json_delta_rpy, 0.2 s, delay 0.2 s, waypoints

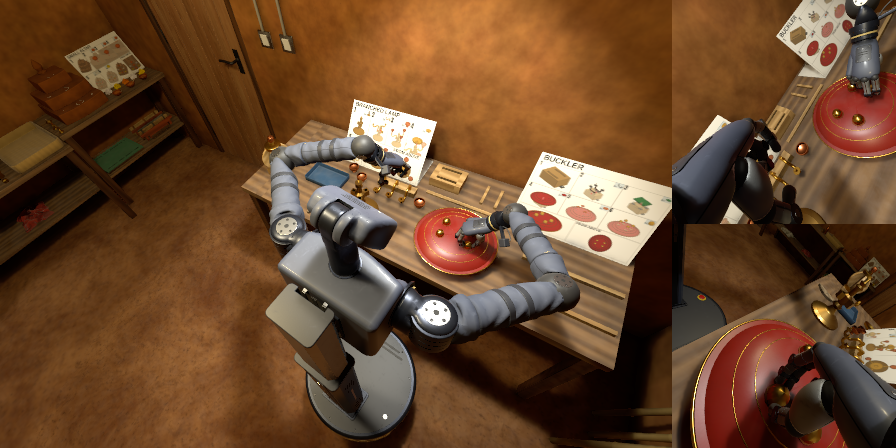R 531 -171 96, 0 -1 -100, -31 95 -1, 22, tips 15 26 124, 24 63 125, 7 63 125, -10 40 60, -21 40 54. L 490 131 312, 0 0 -100, -89 45 0, 29, tips 16 -17 107, 17 -77 108, 6 -44 74, -10 -40 66, -21 -39 60. Base. Camera -212 -276 1165, 41 44 -80, 60 -79 -12

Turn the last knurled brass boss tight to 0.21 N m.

{"right": {"position": {"x": -0.6, "y": -0.7, "z": -0.4}, "rotation": {"roll": -0.1, "pitch": 0.1, "yaw": -21.1}, "grip": 0.06, "thumb": {"thumb_x": 2.5, "thumb_y": 27.5, "thumb_z": -9.5}, "index": {"index_x": -2.0, "index_y": -12.9, "index_z": -4.1}, "middle": {"middle_x": -0.8, "middle_y": -14.8, "middle_z": -6.4}, "ring": {"ring_x": 0.0, "ring_y": 0.1, "ring_z": -2.5}, "little": {"little_x": -0.2, "little_y": 1.2, "little_z": -3.0}}, "left": {"position": {"x": -0.6, "y": -0.7, "z": -0.2}, "rotation": {"roll": -0.2, "pitch": 0.0, "yaw": 0.4}, "thumb": {"thumb_x": 0.0, "thumb_y": 0.9, "thumb_z": 0.4}, "index": {"index_x": 0.0, "index_y": 0.0, "index_z": -0.1}, "middle": {"middle_x": 0.0, "middle_y": 0.0, "middle_z": 0.1}, "ring": {"ring_x": 0.0, "ring_y": -0.1, "ring_z": 0.0}, "little": {"little_x": 0.2, "little_y": 0.0, "little_z": 0.0}}, "base": {"forward": -0.1, "left": 0.0, "turn_left": 0.0}}
